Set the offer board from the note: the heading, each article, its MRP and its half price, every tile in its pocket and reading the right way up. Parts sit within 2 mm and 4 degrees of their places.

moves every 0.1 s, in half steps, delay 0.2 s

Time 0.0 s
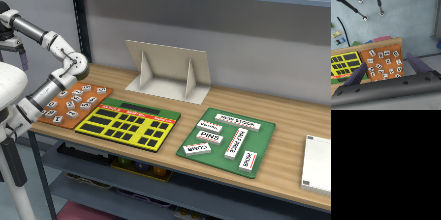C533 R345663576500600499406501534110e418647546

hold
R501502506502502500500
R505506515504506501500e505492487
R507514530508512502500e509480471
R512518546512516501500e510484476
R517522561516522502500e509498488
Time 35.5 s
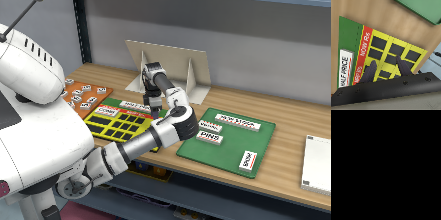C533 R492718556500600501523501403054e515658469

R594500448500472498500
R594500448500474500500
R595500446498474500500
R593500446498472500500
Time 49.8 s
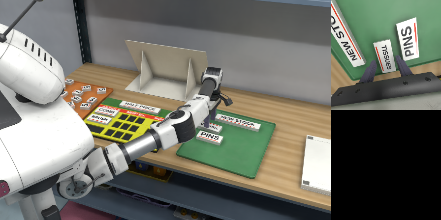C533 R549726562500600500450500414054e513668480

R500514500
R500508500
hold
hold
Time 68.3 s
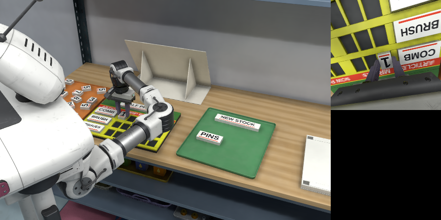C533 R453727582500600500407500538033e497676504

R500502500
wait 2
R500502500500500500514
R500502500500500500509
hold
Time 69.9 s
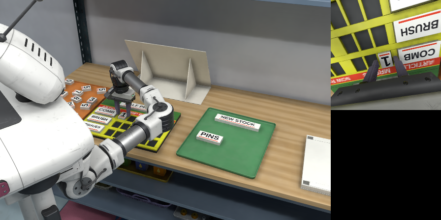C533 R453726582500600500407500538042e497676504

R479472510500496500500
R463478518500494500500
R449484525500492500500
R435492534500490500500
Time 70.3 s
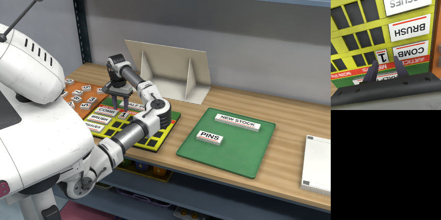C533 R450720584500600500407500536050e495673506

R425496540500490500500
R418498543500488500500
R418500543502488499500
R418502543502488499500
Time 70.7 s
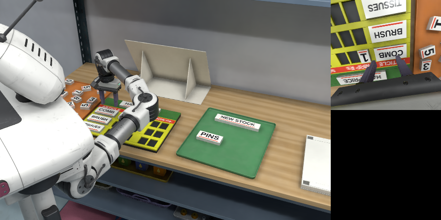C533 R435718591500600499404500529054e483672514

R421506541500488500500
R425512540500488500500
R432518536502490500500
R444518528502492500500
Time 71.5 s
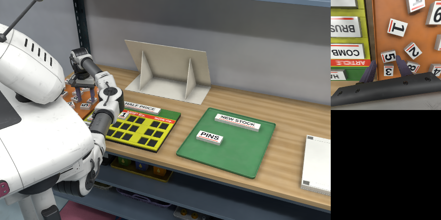C533 R406723606500600499401500514054e451674528

hold
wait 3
R500508500
R500518498
R500524498
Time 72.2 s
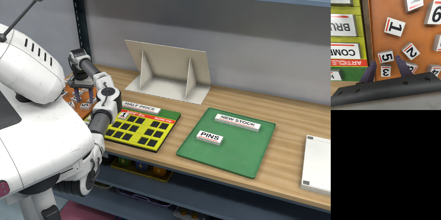C533 R405724607500600500401500513054e449674529

R500524500
R498520500
R500514500
hold
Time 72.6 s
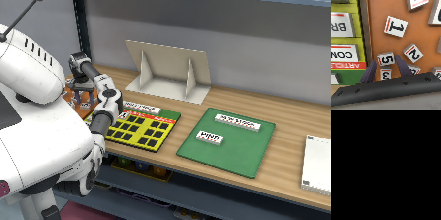C533 R405728607500600500401500513054e450676529

R500502500
R500500500500500500481
hold
R500500500
hold
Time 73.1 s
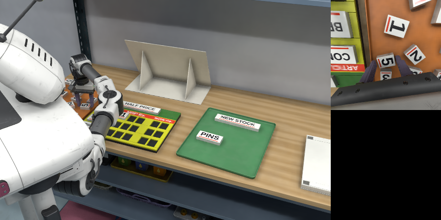C533 R405730607500600500401500513054e450677529

hold
hold
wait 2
R500494500
R500484500
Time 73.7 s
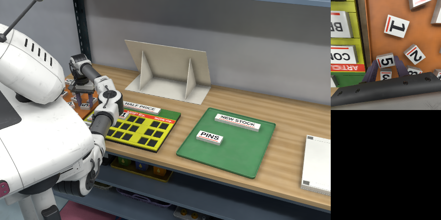C533 R405730607500600500401500513045e450677529

R500472500
R500466500
R504466499500504500500
R510468494500510500500
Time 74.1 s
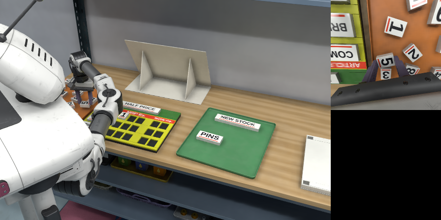C533 R405726607500600500401500513045e449676529

R517476490500516500500
R526484487500522500500
R532490485500528500500
R537494482498534501500
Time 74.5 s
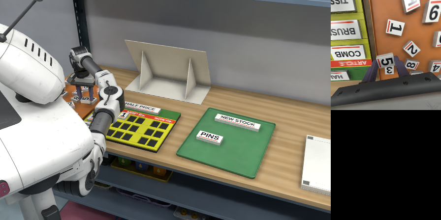C533 R407720605500600500402500522045e451672528

R539498480498536501500
R539500480500536500500
R539500480500534500500
R539498480500534500500
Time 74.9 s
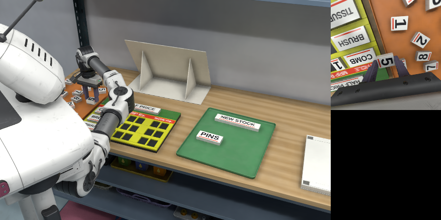C533 R416719601500600500411500546045e461671525

R539500480500536500500
R539500480498536500500
R539500480498536501500
R539500480500536500500
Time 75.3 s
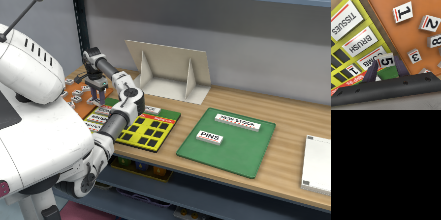C533 R424719597500600500427500568045e471671521

R539500480500534500500
R539500480500534500500
R539500480500536500500
R539500480500536500500
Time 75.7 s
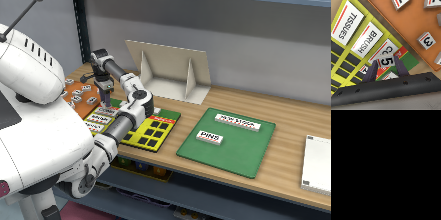C533 R433719593500600500448500585045e479670517

R539500480498534501500e532506479
R539500480498534501500
R539500480500536500500
R539500480500536500500
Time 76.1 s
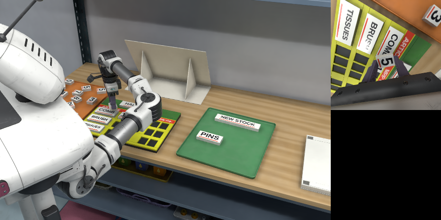C533 R442719588500600500472500596045e486670512

R539500480500536500500
R539500480500536500500
R539500480500534500500
R538500480498534500500
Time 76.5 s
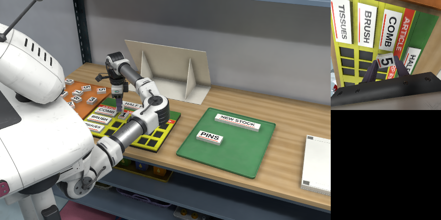C533 R450719584500600500500500600045e493670506

R535502481498534500500
R532506485500530500500
R527510488500522500500
R521512490500518500500
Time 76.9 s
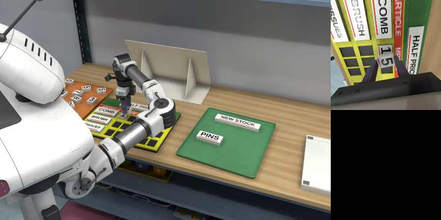C533 R458719580500600500525500597045e499669501

R512510494500512500500
R507508496500506500500
R502508499
R500510500
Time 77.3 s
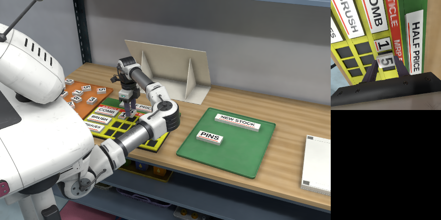C533 R462721578500600500536500593045e502670498

hold
R500502500
hold
hold
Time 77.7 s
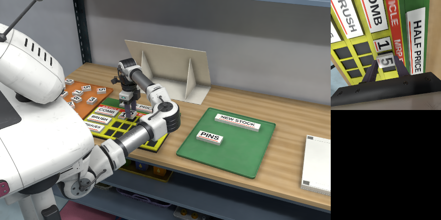C533 R462723578500600500537500593045e502671497

hold
R500508502500502500500
R501516502
R501516502
R500512500
R500510500
R500510500
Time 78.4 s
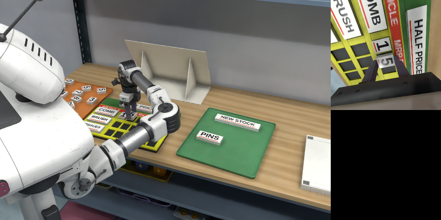C533 R462725578500600500538500593045e502672498

R500510500
R500508500
hold
hold
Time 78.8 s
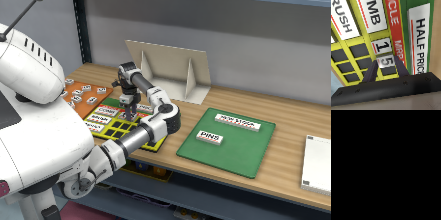C533 R462727578500600500538500593045e502673498

R500500500500500500515
R500500500500500500509
hold
hold
hold
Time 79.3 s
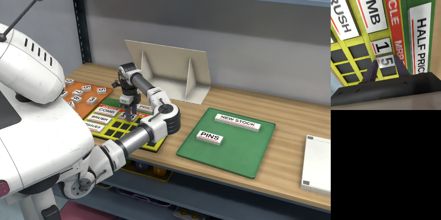C533 R462728578500600500538500593053e502673498

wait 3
R500492500
R500482500
R500472500
R498464500
R494462501500502500500
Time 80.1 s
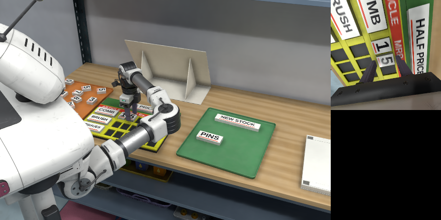C533 R462726578500600500538500593054e502673498

R490466500500504500500
R484476500500504500500
R484482500500506500500
R487490501
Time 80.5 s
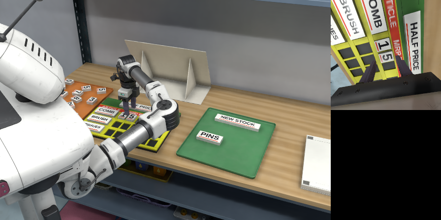C533 R461718578500600500539500592054e501669498

R492494500500502500500
hold
hold
hold
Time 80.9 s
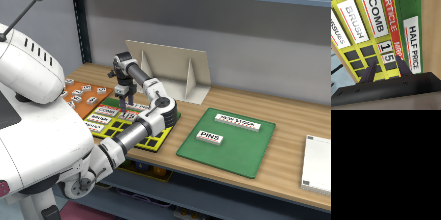C533 R458716578500600500542500591054e500667499

B500501500
B499504500
B498508500
R498500501 B496512500
B495516500
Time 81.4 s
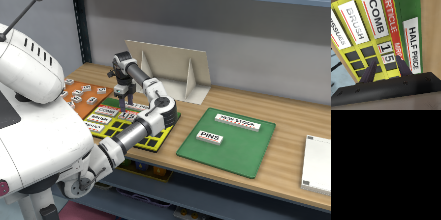C533 R458716579500600500542500591054e499667499

B495521500
B494524500
B492527500
B491530500
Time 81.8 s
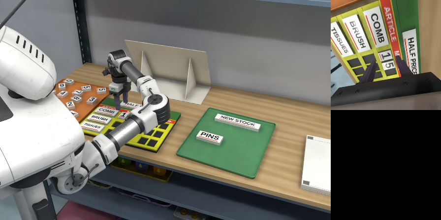C533 R451715584500600500542500591054e494667504

B491534500
B491536500
B490538500
B489540500
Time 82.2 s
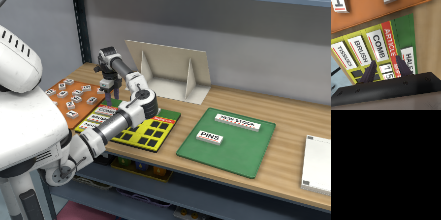C533 R439716592500600500542500591054e483667512

B488542500
B488543500
B488543500
B488544500
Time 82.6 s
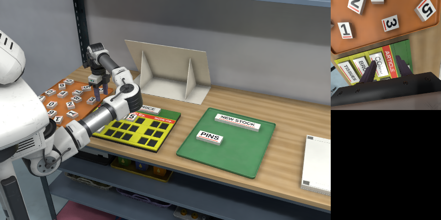C533 R424716604500600500542500591054e468667523

B488544500
B488543500
B489542500
B489541500
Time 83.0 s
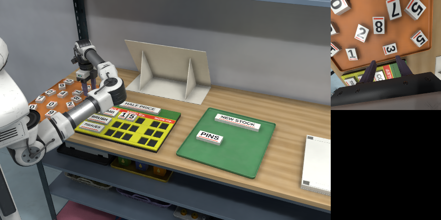C533 R408716616500600500542500591054e452667535

B489539500
B490537500
B491535500
B491532500
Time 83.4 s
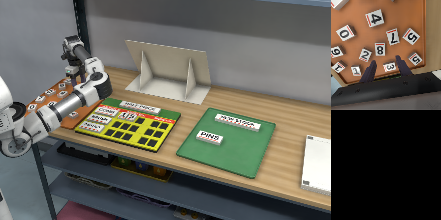C533 R394716627500600500542500591054e437667546

B492529500
B493526500
B494522500
B495518500
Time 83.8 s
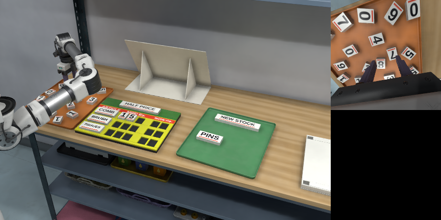C533 R382715635500600500542500591054e425667555

B496515500
B497511500
B498506500
hold
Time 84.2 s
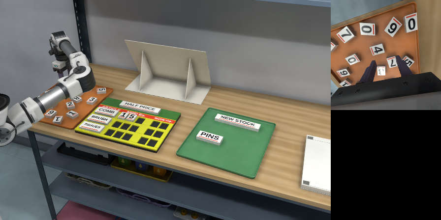C533 R376716640500600500542500591054e418667560

hold
hold
hold
R498500500
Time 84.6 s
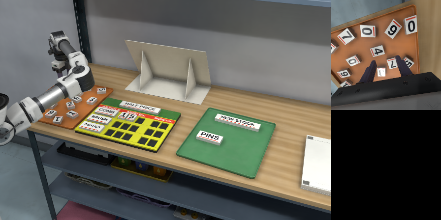C533 R376716640500600500542500591054e417667561

R490502500500504500500
R477506501500508500500
R460512503500514500500
R446518502500520500500
R434522501500522500500
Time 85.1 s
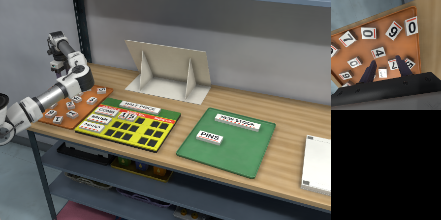C533 R373716640500600500544500590054e416667562

R432522503500524500500
R442520503500520500500
R456518502500514502500
R471514501500510502500
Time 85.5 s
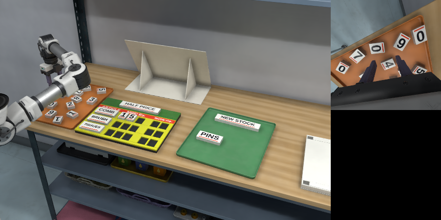C533 R360720641500600500558500581054e411668567

R484508500500506500500
R494502501
hold
R500500500
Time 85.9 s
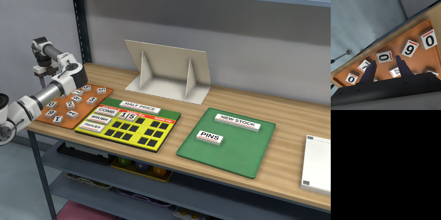C533 R353724641500600500565500576054e408669570

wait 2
R500510500
R499520498
R499524498
R498524500
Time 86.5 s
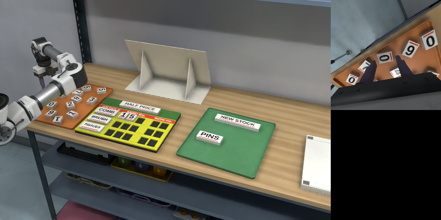C533 R352724641500600500565500576054e408669570

R500520500
R500514500
hold
R500502500
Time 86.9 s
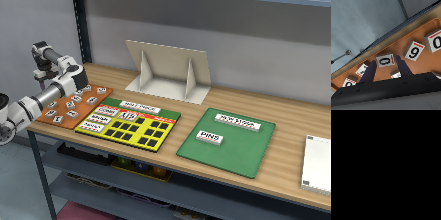C533 R352729641500600500565500576054e408671570

R500500500500500500481
hold
hold
hold
